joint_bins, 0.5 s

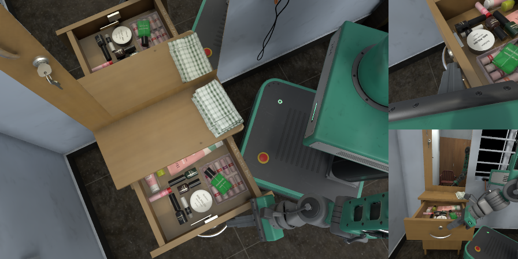R joints -93 52 36 93 42 -21 71, 252 410 608, 60 37 -70, 52 -86 -1, 0. Torso joints 492. Camera 374 386 1550, 7 -21 -98, -95 -33 0

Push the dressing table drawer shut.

136 128 130 128 133 136 141 1 128
